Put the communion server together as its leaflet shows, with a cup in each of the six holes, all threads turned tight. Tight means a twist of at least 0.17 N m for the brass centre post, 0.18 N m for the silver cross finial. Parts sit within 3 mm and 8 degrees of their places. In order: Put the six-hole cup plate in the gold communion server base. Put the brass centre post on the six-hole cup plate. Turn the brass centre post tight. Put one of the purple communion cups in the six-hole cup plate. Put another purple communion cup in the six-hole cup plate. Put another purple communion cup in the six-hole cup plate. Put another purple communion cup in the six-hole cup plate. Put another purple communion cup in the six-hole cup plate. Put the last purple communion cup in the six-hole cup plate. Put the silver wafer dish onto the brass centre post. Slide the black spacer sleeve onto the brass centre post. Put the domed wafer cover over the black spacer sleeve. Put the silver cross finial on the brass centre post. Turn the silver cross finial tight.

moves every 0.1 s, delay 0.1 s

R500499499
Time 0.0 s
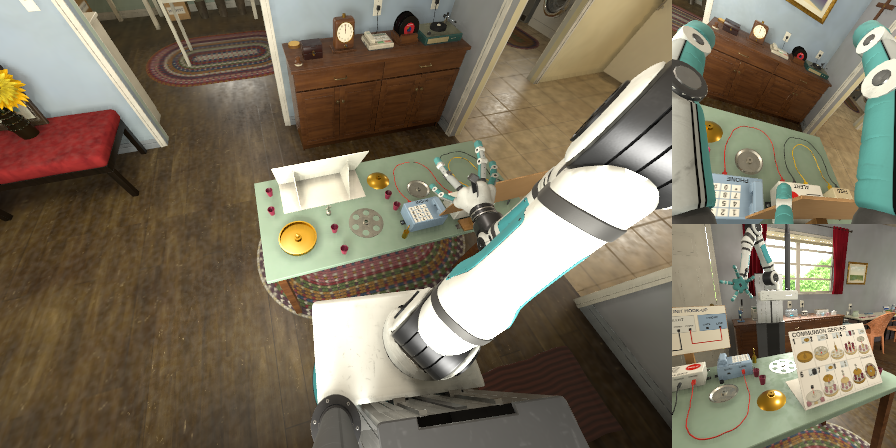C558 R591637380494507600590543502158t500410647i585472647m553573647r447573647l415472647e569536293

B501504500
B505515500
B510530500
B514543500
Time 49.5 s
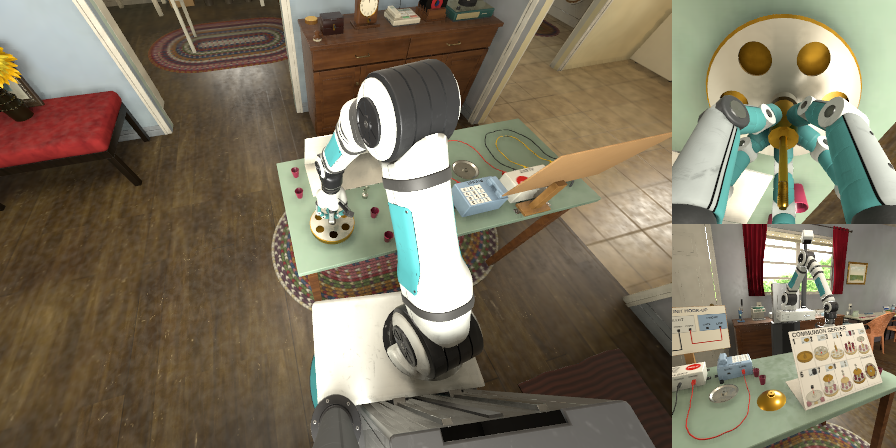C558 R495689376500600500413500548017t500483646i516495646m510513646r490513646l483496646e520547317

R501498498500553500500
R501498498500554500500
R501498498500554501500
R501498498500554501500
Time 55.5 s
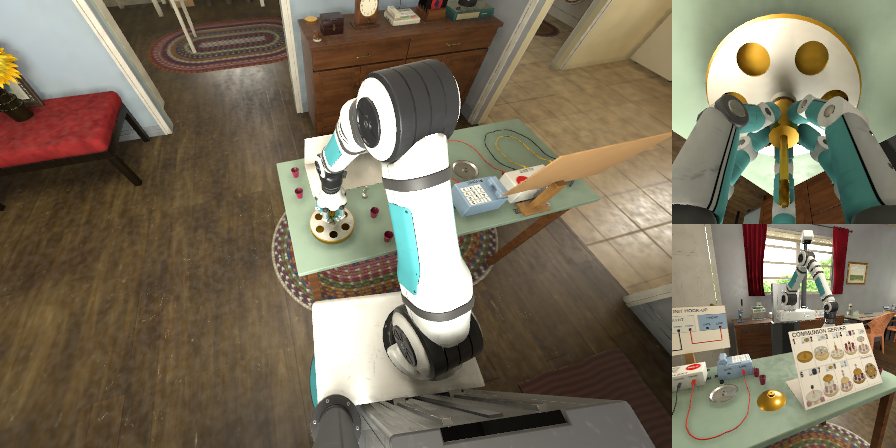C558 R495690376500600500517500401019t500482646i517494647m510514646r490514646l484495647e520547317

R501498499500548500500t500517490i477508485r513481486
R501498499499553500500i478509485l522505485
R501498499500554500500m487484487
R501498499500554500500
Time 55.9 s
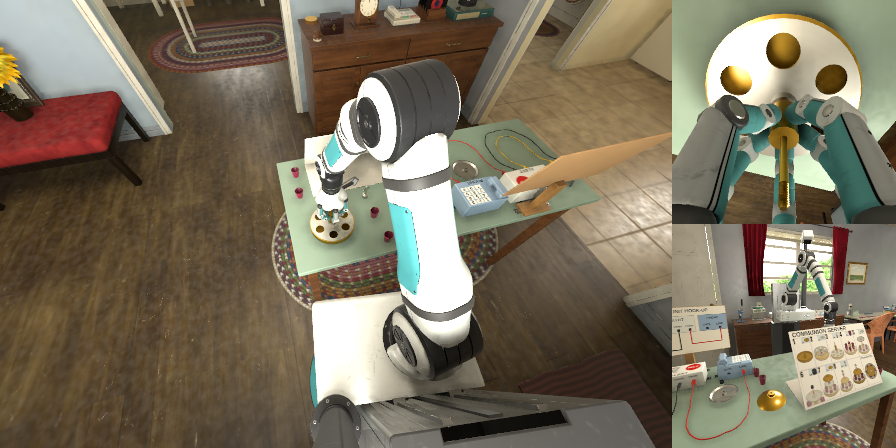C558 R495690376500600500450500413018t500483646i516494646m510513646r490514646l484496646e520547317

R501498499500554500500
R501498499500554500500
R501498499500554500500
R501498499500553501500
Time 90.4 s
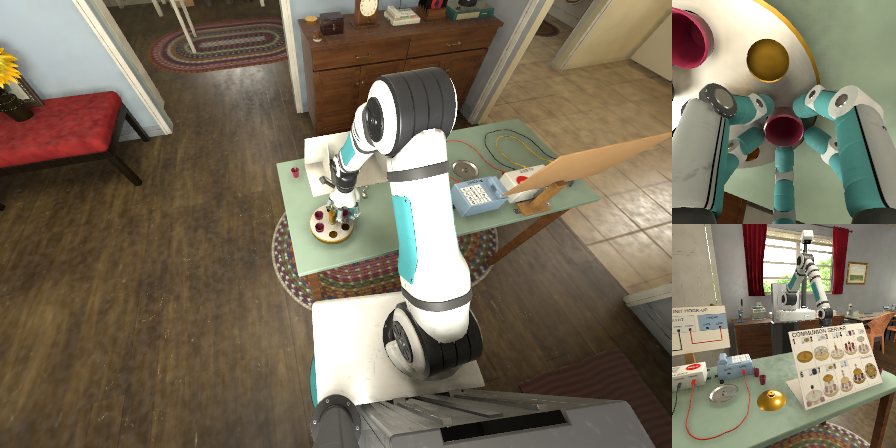C558 R506698384500600500600500499040t500472646i526491646m517523646r484523646l473491646e524553326

Rm500501500
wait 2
R502485499502500501500t500496500i504499500m502503500r497503500l496499500
R505471501505500501500
R514464507510502502500m502503500
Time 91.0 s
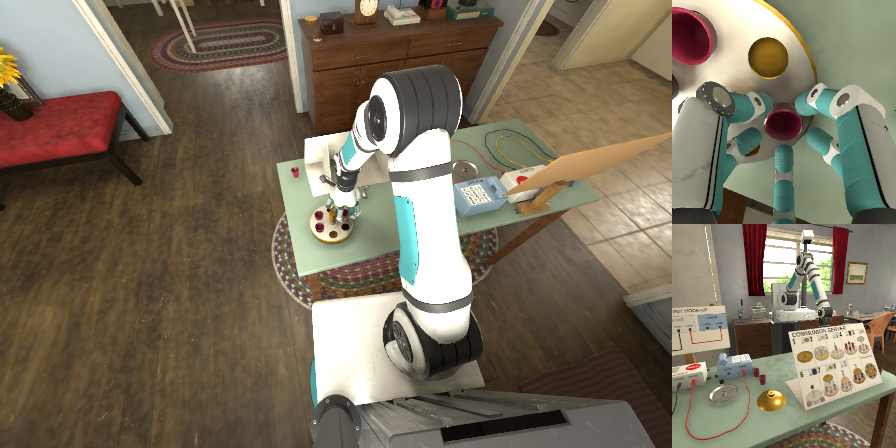C558 R507692385499600504600501499046t500469646i529491647m518525646r482525647l470490646e526549322

R525466514514505504500i502499500
R533470520516506504500
R538475522516507503500
R542480522516508502500
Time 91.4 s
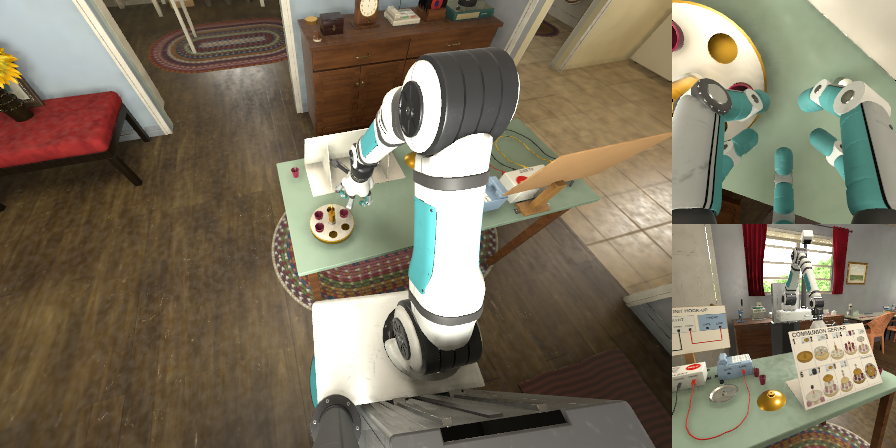C558 R519679394495597526599507491049t500467646i531490647m519526646r481526647l469490646e534541313

R544483522515508501500
R546485522513508500500
R547486522512509499500
R547487522510509499500
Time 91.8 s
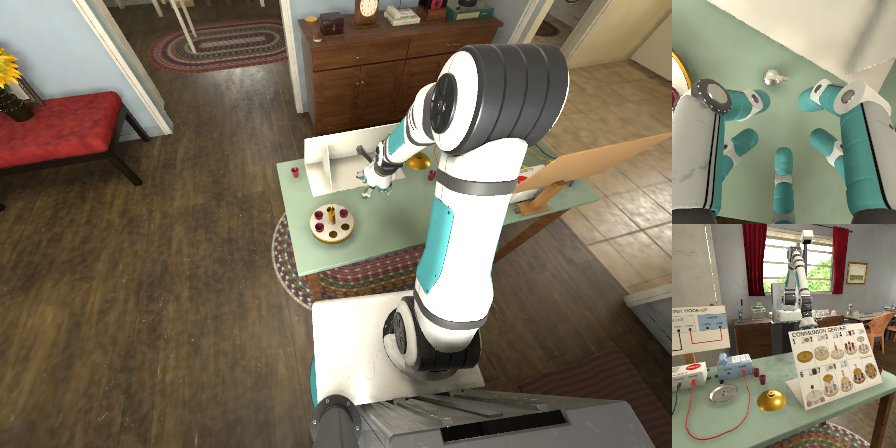C558 R536674403498590543598511482049t500467646i531490647m519527646r481526647l469490646e539539310

R547488522508508499500
R548489522506507498500
R548490522504507498500
R548490522501507499500
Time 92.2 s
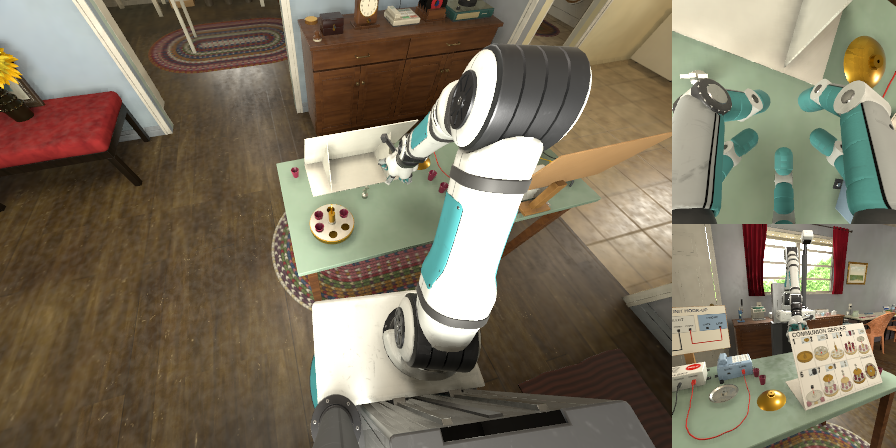C558 R558668414506585552595511471049t500467646i531490647m519527646r481526647l469490646e547540312

R549491522498506499500
R549493522495506500500
R548495523492506501500
R548498524489506501500
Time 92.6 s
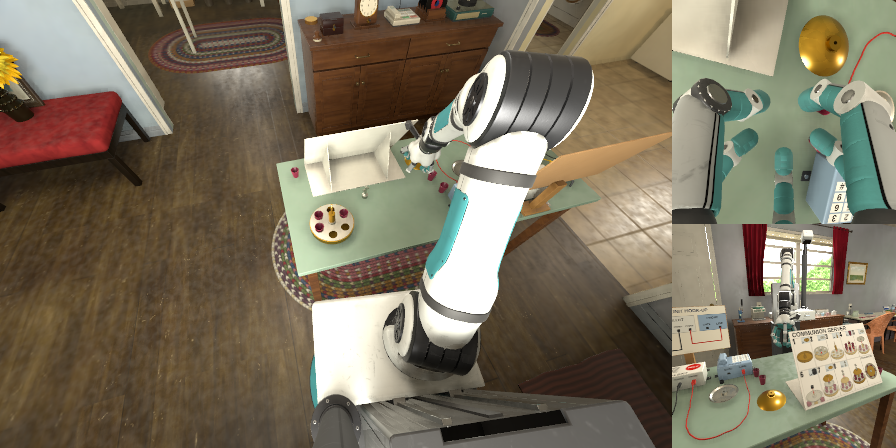C558 R579666424510589545592509462049t500467646i531490647m519527646r481526647l469490646e554546319

R547502524487505502500
R542511522486504503500
R536520519485503504500
R528527516485502504500
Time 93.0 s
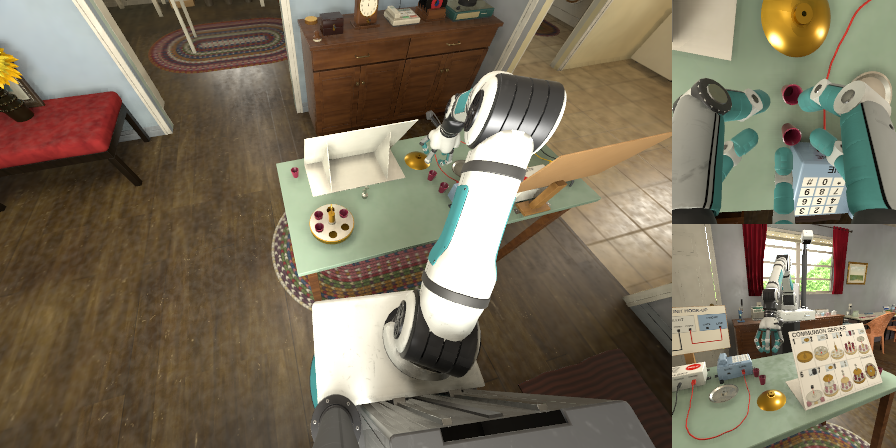C558 R597671433508597524589504455049t500467646i531490647m519527646r481526647l469490646e563562333

R521530513486501504500
R514532509487501504500
R508532504488500504500
R503526502491499503500
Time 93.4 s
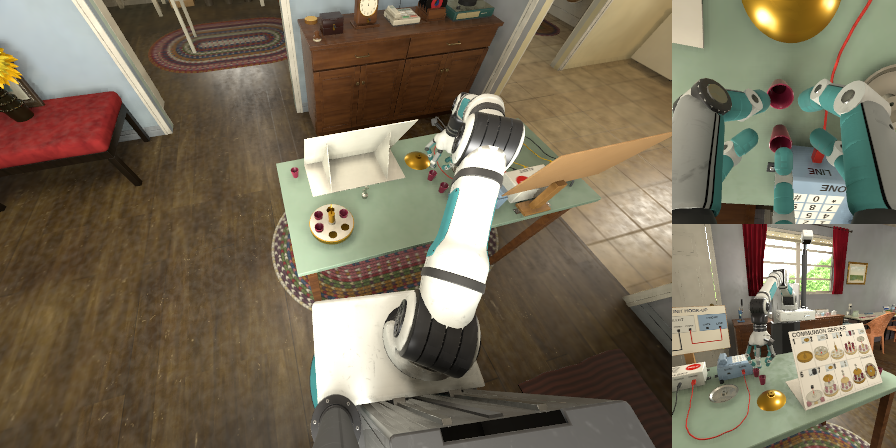C558 R603685437501600504588501453049t500467646i531490647m519527646r481526647l469490646e570586344

R500513500
hold
hold
hold
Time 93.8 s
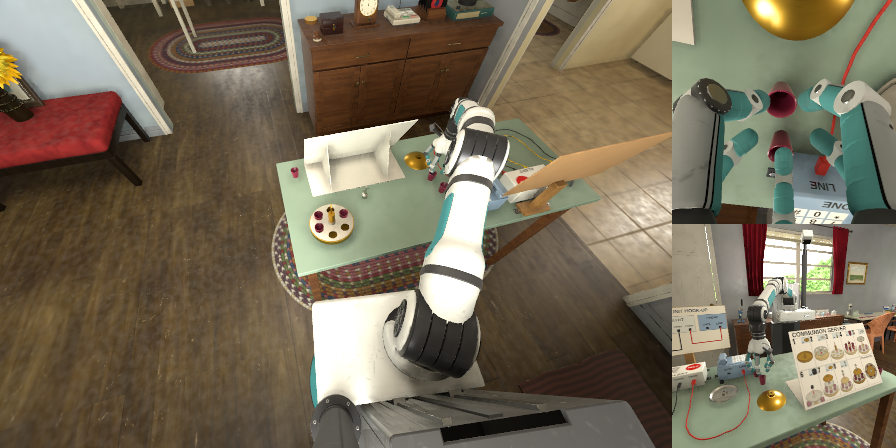C558 R603688437500600500589500454049t500467646i531490647m519527646r481526647l469490646e570592346

hold
hold
R499499499
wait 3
R498507499
R497516499
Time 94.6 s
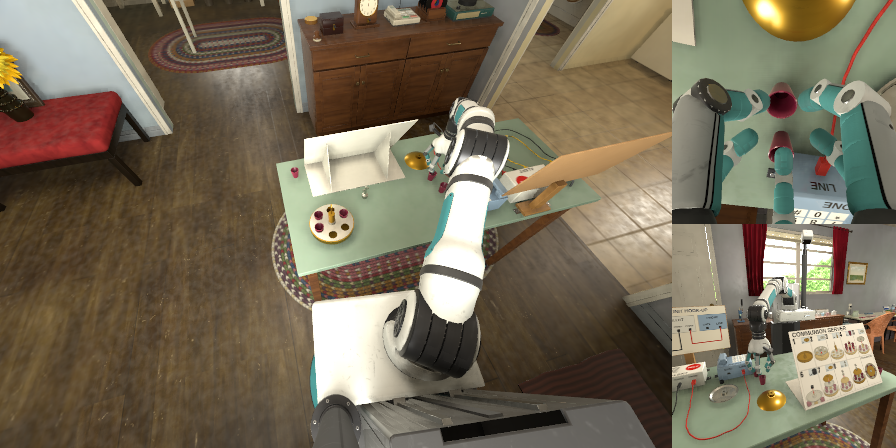C558 R603689437500600500589500454049t500467646i531490647m519527646r481526647l469490646e570592346

R497521499
R499518500t500501500i498501500m499499500r501499500l501500500
R500514499t500505500i495502500m497496500r503496500l504501500
R500509499t500508500i492503500m495493500r505493500l507502500
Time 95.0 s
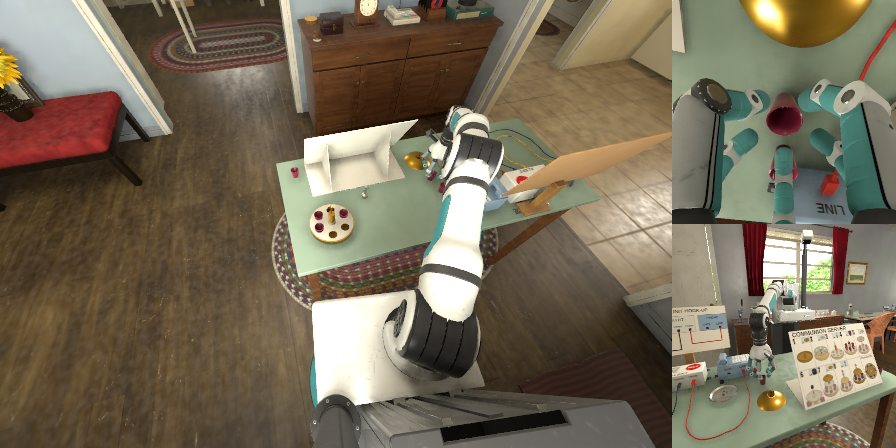C558 R602697437500600500589500454048t500468646i531490647m519526646r481526647l469490646e570597347

Rt500510500i490503500m494491500r507491500l510503500
R499501499t500505500i495501500m497496500r503496500l509503500
Rt500505500i495502500m497496500r503496500l504502500
R500499499t500501500i498501499m499499499r502498499
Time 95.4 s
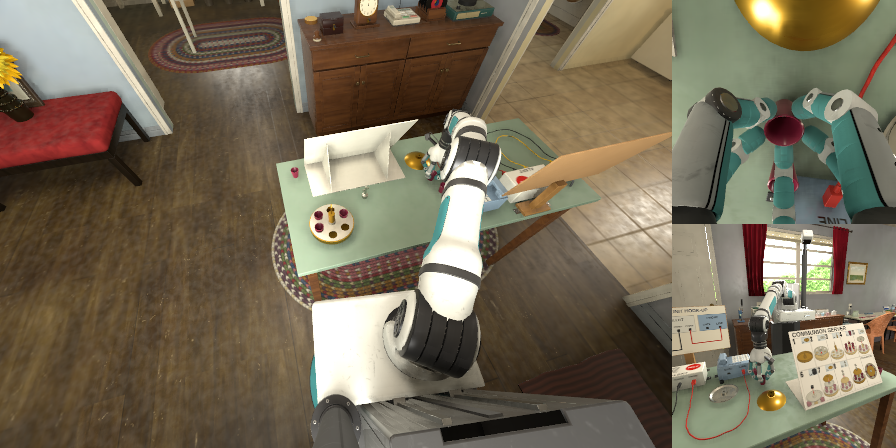C558 R602699437500600500589500454031t500477647i523493647m514519647r486519647l478493647e570598348

Rt500504498i493502497m496495497r505494497l504501498
Rt500505497i492502496m495493496r506492495l506502496
R499497498
R495487495500501500500r505493496
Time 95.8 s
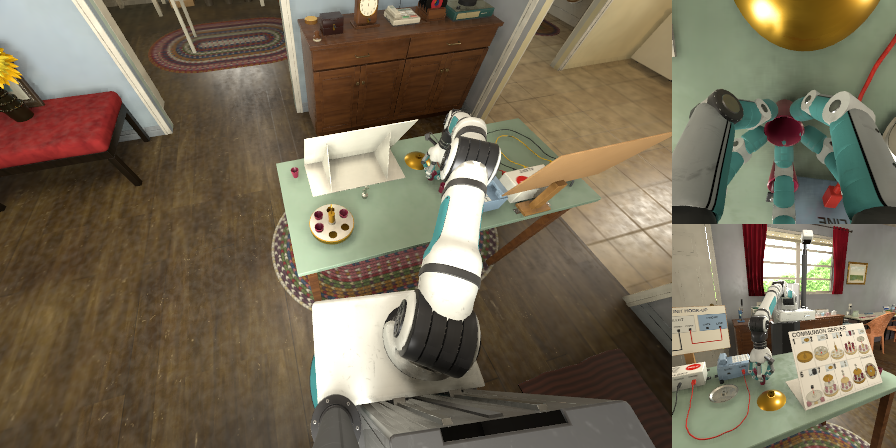C558 R602699437500600500589500454028t500478646i521493646m513518646r487518647l479493646e570598347

R489476490m496495497r504494497
R478473480500501500500i493503497l505501498
R468477472
R460481470
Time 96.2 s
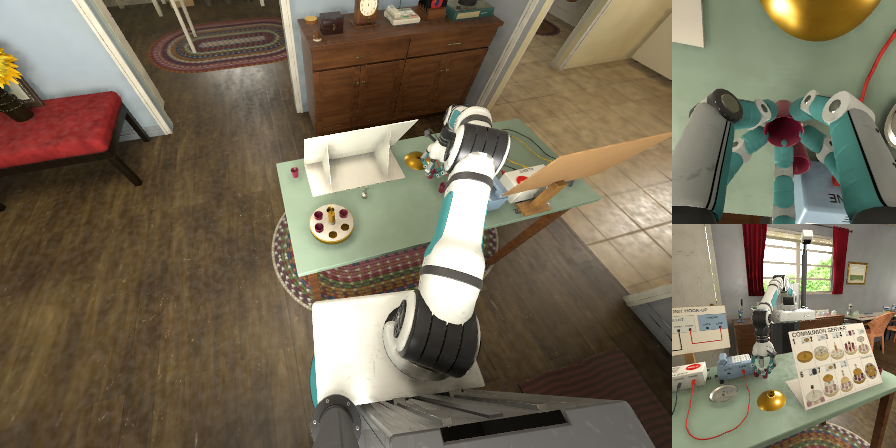C558 R598692433500600500588500453028t500478646i521493646m513518646r487518646l479493645e568586345

R456483471
R453484474
R452485477500498501500
R450488480500497501500
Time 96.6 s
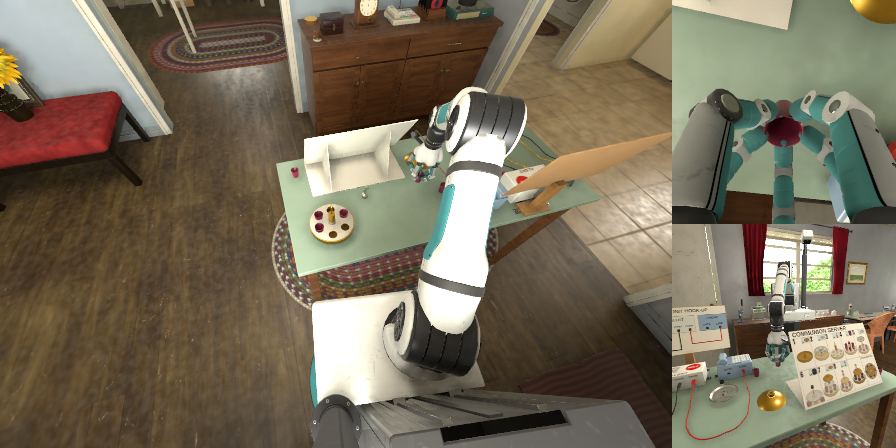C558 R579685421500600501588500453028t500478646i521493646m513518646r487517646l479493645e559566337

R449489482499497500500
R448491483499496500500
R449492483499496501500
R449493482500496501500
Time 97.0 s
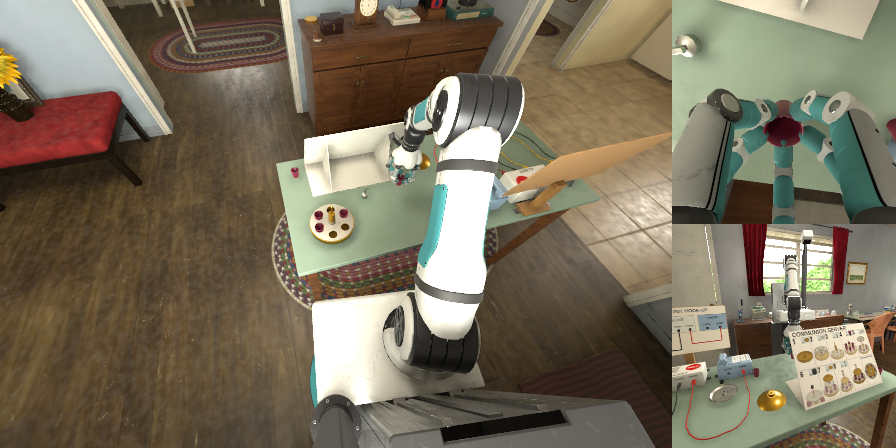C558 R555680412500600500591500458028t500478646i521493646m513518646r487517646l479493646e546555330

R449494482500495501500
R449495481500495500500
R449495481500495500500
R449496481499494501500
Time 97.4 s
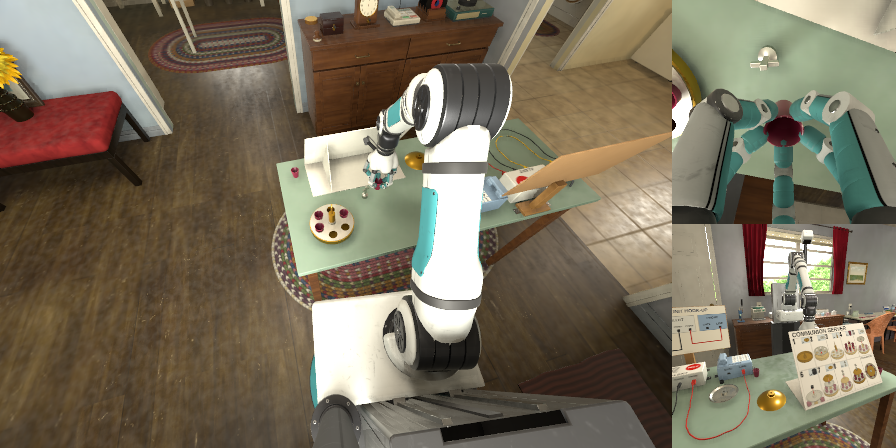C558 R533678405501600501593500464028t500478646i521493646m513518646r487517646l479493646e536550325

R449496481499494501500
R449498481500494501500
R450499481500494501500
R451503481500494500500
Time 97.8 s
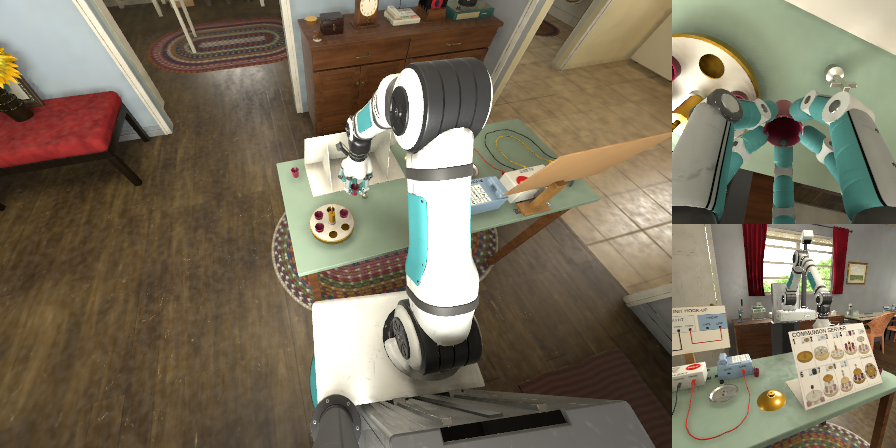C558 R510677397500600500596500473028t500478646i521493646m513518646r487517646l479493646e527547321

R454509482500495500500
R468519487
R484526494i493502497m497495498r505494497l505503498
R496519498
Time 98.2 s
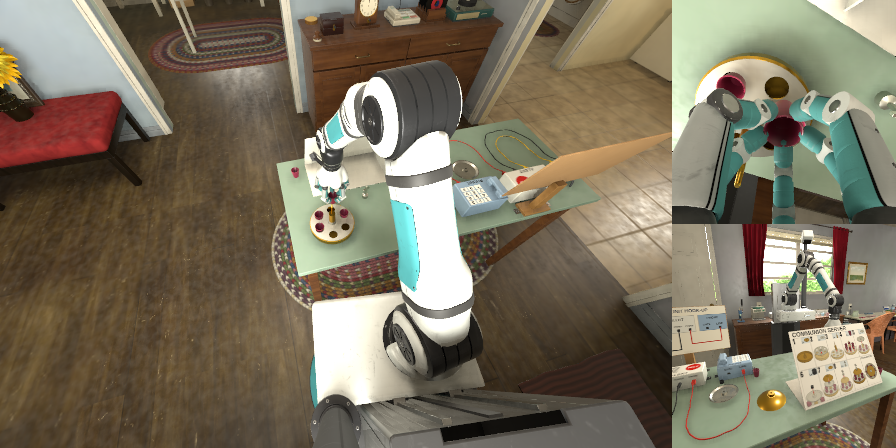C558 R494683391501600500598499478028t500478646i521493646m513518646r487517646l479493646e520551322

hold
hold
R501499499
hold
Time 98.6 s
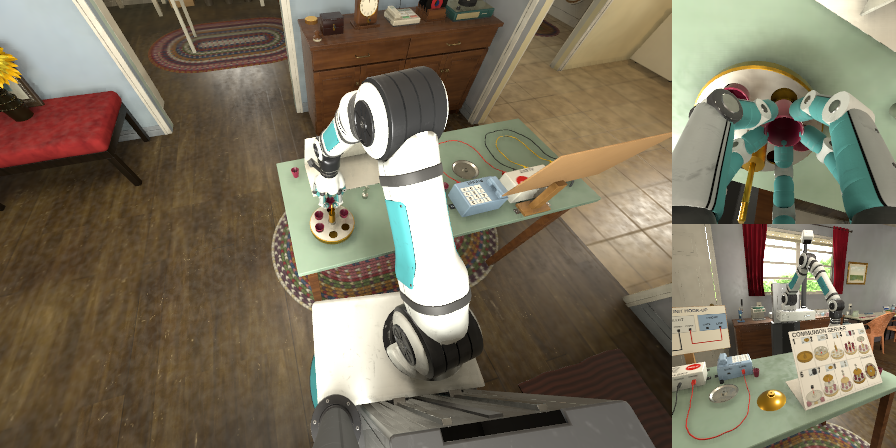C558 R493686390500600500598500478028t500478646i521493646m513518646r487518647l479493646e520551323

R502508499
R503517499
R503522499
R502521500
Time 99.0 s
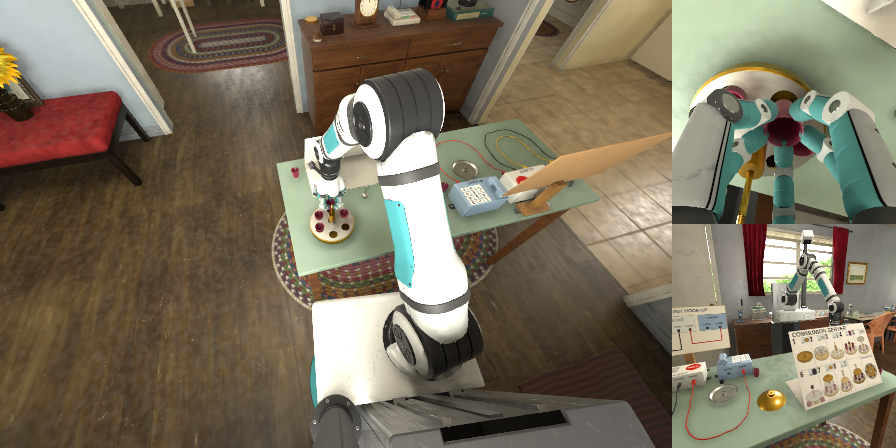C558 R494692390500600500598500478028t500478646i521493646m513518646r487518647l479493646e519555326

R501515499
R501509499t500504498i494502497m497496498r504495497l504501498
R501503499t500501499i498501499m499498499r502498499l501500499
R501501499t500499500i501500500m500501500r500501500l499500500
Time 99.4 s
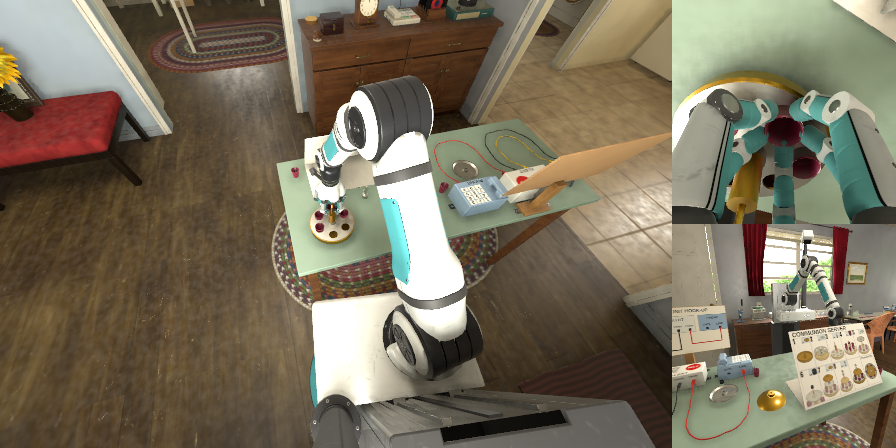C558 R494698390500600500598500478028t500478646i521493646m513518646r487518647l479493646e518557328

hold
Rt500499500i501500500m501501500r499501500l499500500
Rt500499500m501501500r499501500l499500500
Rt500497500i503499500m502502500r498502500l497499500
Rt500496500i504499500m502503500r498503500l496499500
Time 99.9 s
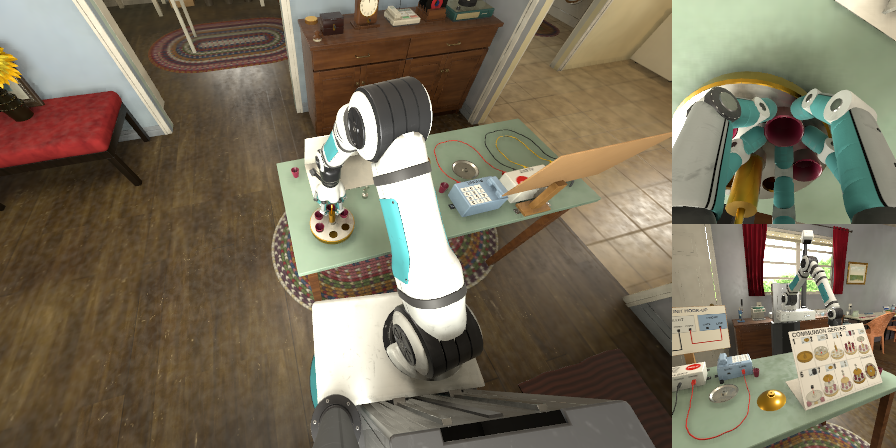C558 R494698390500600500598500478032t500476646i523493647m514520646r486519647l477493646e518557328

Rm502503500r497504500
Ri503499500
Rt500499500r499502500l499499501
hold
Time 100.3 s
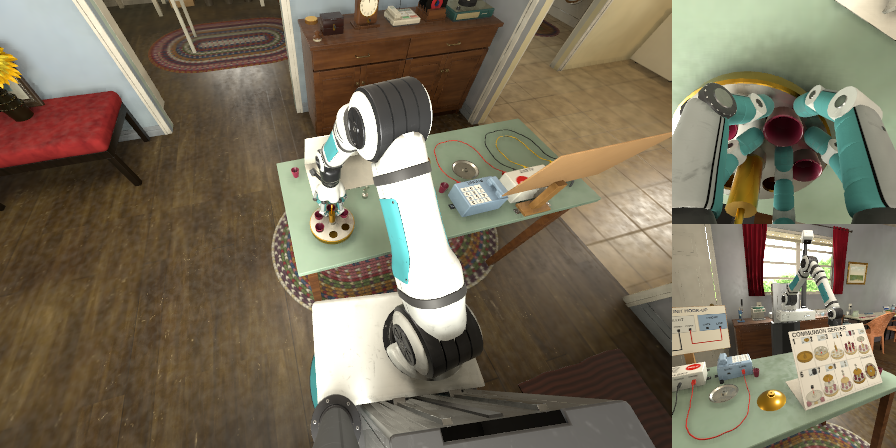C558 R494698390500600500598500478040t500472646i527491647m517523646r483523647l473492646e518557328

Rm500501500l499500501
hold
hold
hold
Rt500499501
R502499499
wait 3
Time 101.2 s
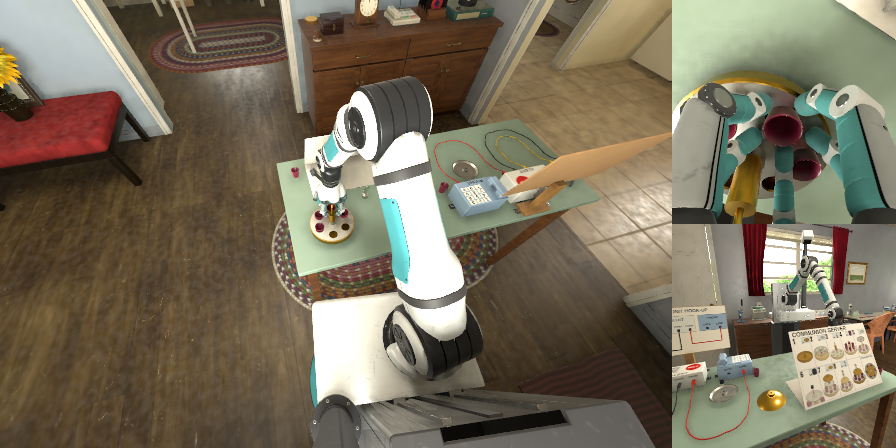C558 R494698390500600500598500478042t500471647i527491647m517523647r483523647l472491647e518557328

R501485499501500501500t500498500i503499500m502502500r498502500l498499500
R501470499504500502500
R502457499509499503500
R503452499513498503500
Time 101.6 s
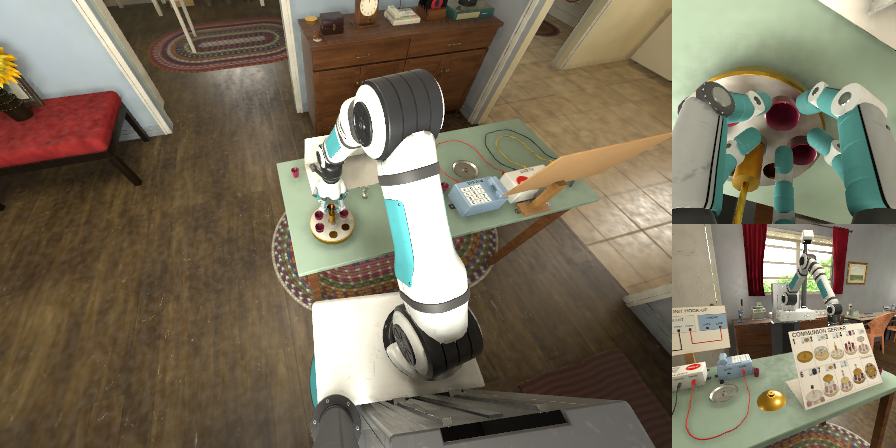C558 R494687390498600507598504479046t500469647i530490647m518525647r481525647l471491647e521550321

R508451505515499503500
R515455511515501503500
R528468517515504503500
R540480519514506502500
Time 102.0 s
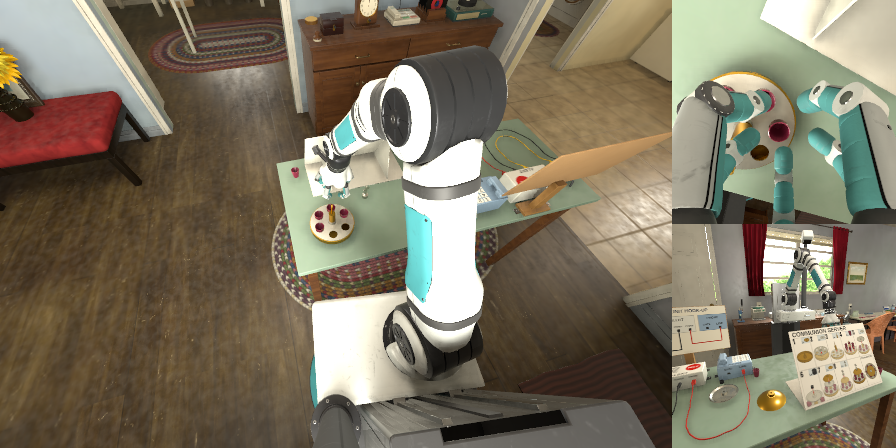C558 R500669396494595529597513479047t500469647i530490647m518525647r481525647l471491647e528539308

R547488518513507501500
R549491516513508500500
R550492514511509499500
R550493513510509499500
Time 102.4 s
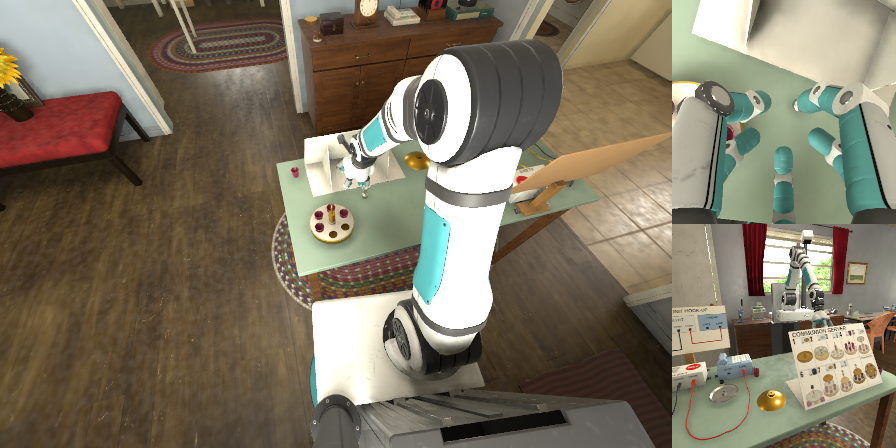C558 R520665404497589546594518471047t500469647i530490647m519525647r481525647l470491647e535536304

R550493513508509498500
R550493513506508497500
R551493513504508497500
R552494513502508497500
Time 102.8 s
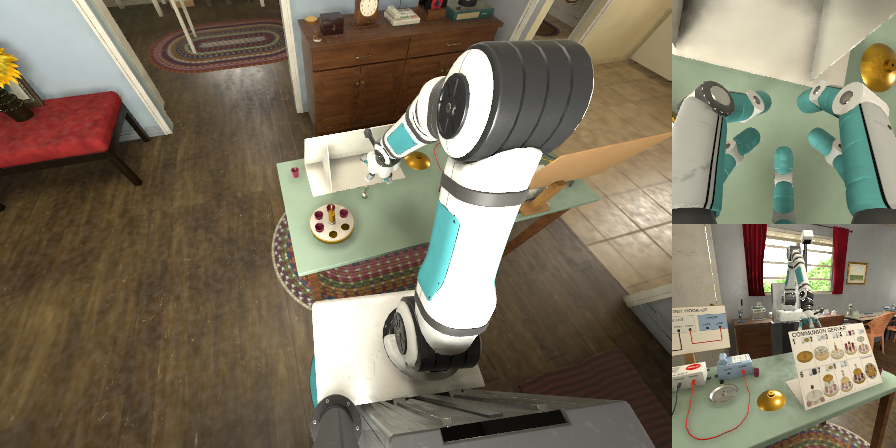C558 R542663410506584554590519462047t500469647i530490647m519525647r481525647l470491647e540536305

R552495513500508496500
R551496512498508497500
R551498512495508498500
R552500511492508498500
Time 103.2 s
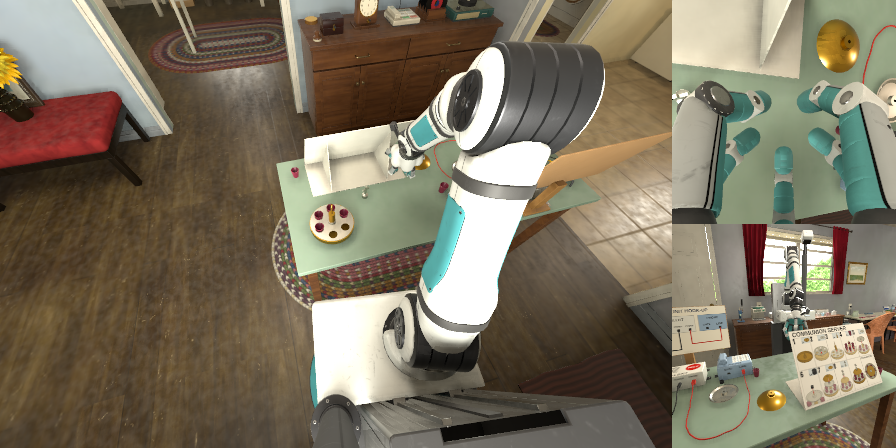C558 R564662415515585550586514451047t500469647i530490647m519525647r481525647l470491647e546539309

R551504511490507498500
R550507510488506499500
R549512508485506501500
R547517506484506502500
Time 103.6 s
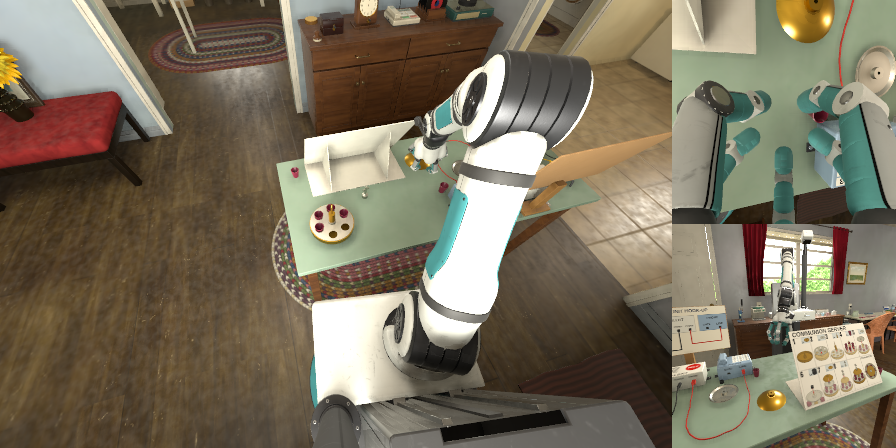C558 R585665419519593532581503441047t500469647i530490647m519525647r481525647l470491647e554546319

R543521504484505503500
R539524502483504504500
R537525501483503504500
R534525501484503504500
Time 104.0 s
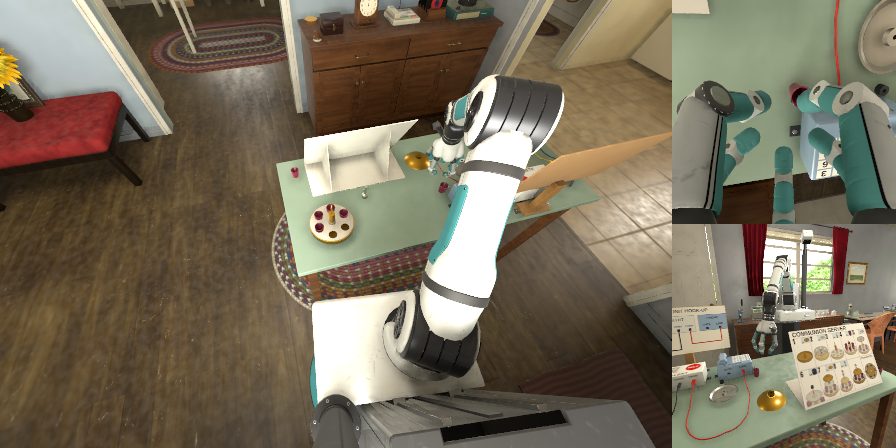C558 R602676420515599506577492437047t500469647i530490647m519525647r481525647l471491647e564562333

R528525500486502504500
R521523500488502504500
R511514499
R504504499
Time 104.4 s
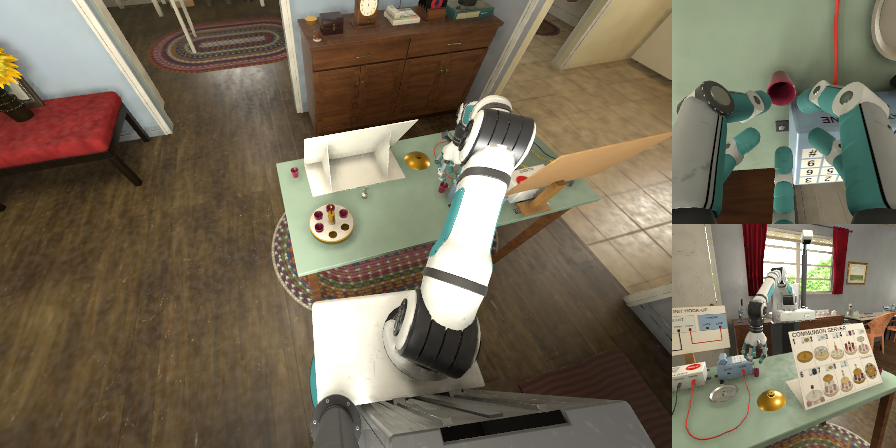C558 R611686419509599489576486437047t500469647i530490647m519525647r481525647l470491647e571579340

R500498499500500500500
hold
hold
hold
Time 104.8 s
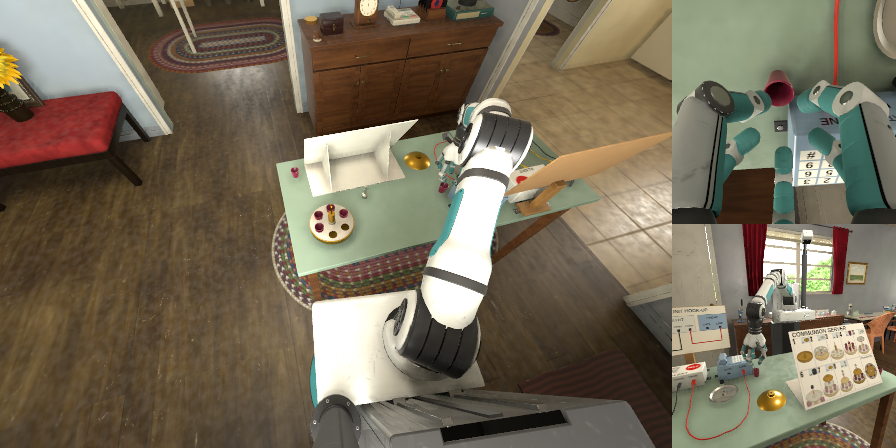C558 R611685420509599489576486437047t500469647i530490647m519525647r481525647l470491647e571580341

hold
R499499499
R498499499
hold
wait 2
